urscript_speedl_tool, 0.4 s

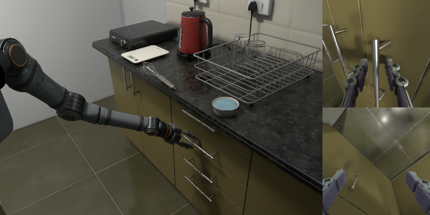R 13 585 203, 0 100 0, 19 0 98, 106. L 84 800 984, 72 63 28, 53 -77 36, 34. Camera 837, -4 53 85, 100 7 0

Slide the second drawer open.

speedl(in_tool([-0.002, 0.001, 0.001, 0.00, 0.00, 0.00]), a=5) # right
rq_move(0) # right
speedl(in_tool([-0.006, -0.030, -0.033, 0.00, 0.00, 0.00]), a=5) # left
rq_move(255) # left
